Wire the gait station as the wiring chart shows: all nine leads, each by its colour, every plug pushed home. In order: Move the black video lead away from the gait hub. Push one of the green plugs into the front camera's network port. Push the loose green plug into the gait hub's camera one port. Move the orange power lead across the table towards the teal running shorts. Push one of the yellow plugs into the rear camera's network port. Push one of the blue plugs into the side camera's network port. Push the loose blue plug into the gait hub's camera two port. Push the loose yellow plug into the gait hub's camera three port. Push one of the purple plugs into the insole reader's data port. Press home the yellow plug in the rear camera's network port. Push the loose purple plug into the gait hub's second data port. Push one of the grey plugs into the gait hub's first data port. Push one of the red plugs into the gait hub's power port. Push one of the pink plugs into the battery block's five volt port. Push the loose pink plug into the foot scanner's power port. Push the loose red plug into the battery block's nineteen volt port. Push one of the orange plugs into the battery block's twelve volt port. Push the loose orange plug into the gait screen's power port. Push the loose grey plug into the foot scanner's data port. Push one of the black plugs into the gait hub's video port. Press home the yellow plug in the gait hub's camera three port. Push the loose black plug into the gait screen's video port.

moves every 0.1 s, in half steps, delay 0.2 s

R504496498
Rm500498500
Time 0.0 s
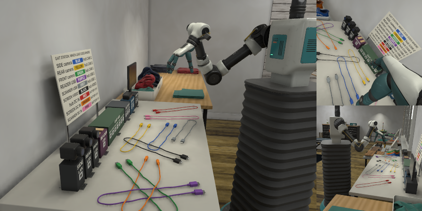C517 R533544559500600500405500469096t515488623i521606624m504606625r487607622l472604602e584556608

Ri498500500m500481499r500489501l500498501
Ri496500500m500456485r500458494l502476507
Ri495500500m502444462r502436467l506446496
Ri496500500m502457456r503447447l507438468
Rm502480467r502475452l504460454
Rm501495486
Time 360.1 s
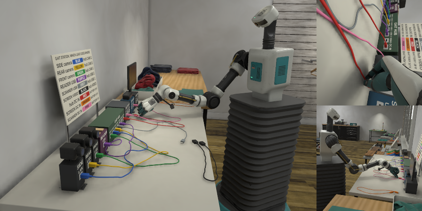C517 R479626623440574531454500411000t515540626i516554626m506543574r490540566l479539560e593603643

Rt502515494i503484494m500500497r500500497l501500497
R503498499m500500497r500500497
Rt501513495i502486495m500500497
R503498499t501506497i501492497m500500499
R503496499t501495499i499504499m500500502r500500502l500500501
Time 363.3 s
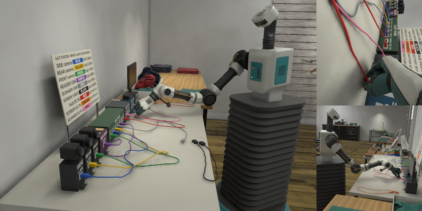C517 R473626625438575525462500408003t515534624i515561626m506543574r490540566l479539560e588600647

Rt501510497i502488496m500500499r500500499l500500499
Rt502520492i504478491m500500497r500500497l500500497
Rt504529487i506470485l501500497
R504494500502498501500m500500497r500500497
R509474496502492501500i506470485m500500497r500500497l501501497
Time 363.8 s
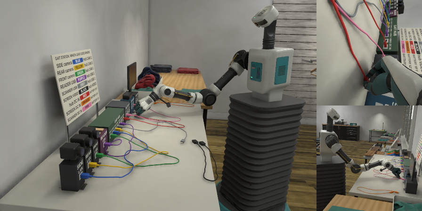C517 R473626625438574525462500408000t515536624i516558626m506544573r490540565l479539559e588600647

R512452491500484500500t503524489i505473487m500500497
R512440484500470500500t502521492i504477490m500500497r500500497
R505446480500458500500t502518493i503480491m500500497r500500497l500500498
R487470483500466500500t503521492i504477490m500500497l500500498
R472494493500482500500t504524490i504474488m500500497r500501497l500500498
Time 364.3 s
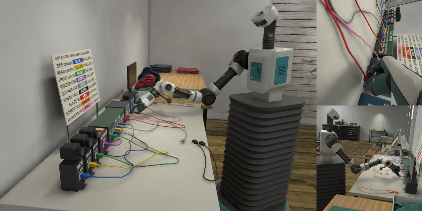C517 R475619623436574518473500404000t515537624i517557626m506544568r491540561l479540554e587599650

R479504497t504522491i505476490m500500497l500501498
Rt503514495i503484494m500500497
Rt503513496i502486495m500501498r499501499
Rr499501499l500501499
hold
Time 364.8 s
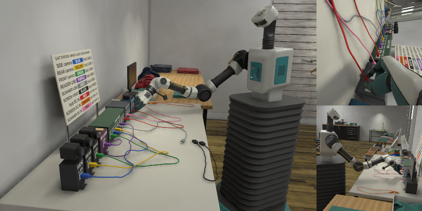C517 R470616620433574508489501401000t514536624i516557626m507544564r491541557l479541551e580593651

Rr500501499
R500496500499500497500
R498494503499498497500
R495494504499498497500
R494496503
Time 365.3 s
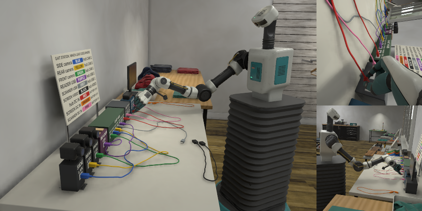C517 R471616620434575508489500401000t515536624i516557626m507545563r490542556l478542551e580593651

R494496499
hold
hold
hold
hold
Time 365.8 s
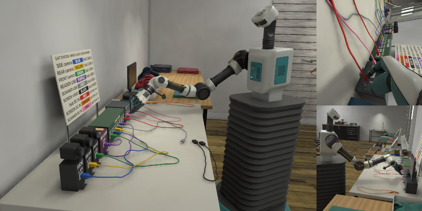C517 R469616621435576507490500401000t515536624i516557626m507545563r490542556l478542551e578590651

R501494498
R498494499t504514495r500501500
R493494501
R492494502
hold
R499496502t501516494i502483493
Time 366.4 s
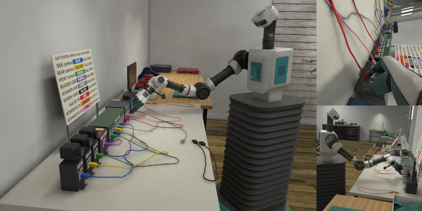C517 R468616621435576507490500401000t516536624i516557626m507545563r490543556l478542551e577589650

Rt502519493i503480492
Rt502522491i504477490
Rt503528487i506471486
R500496504t505539478i508462476
R499496506i508461475
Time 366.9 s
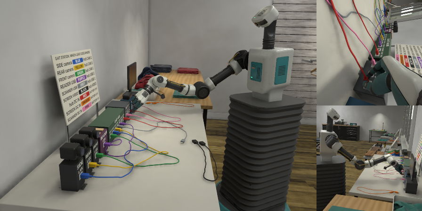C517 R467616621435576506490500400000t517536624i516557626m507545563r490543556l478542551e577588650

R499496506t505539478i509460475
hold
hold
R499496506502498501500
R498496508
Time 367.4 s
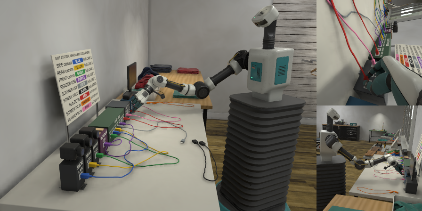C517 R467616621435576506490500400000t517538624i516557626m507545563r490543556l478542551e576588650

R498496508
R498496508500500500500
R493496508500498500500
R486496508
R483496509501498503500
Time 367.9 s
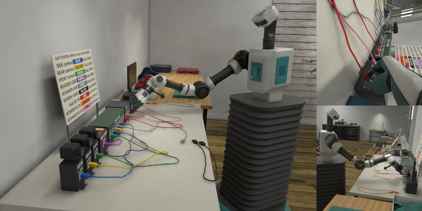C517 R467616622435576505492500400000t516538623i516558626m507545563r490543556l478542551e576588651

R483496509501498503500
R481498510501498503500
R480498511502498501500t503537479i509459474
R486496513503496502500
R486498513502492504500
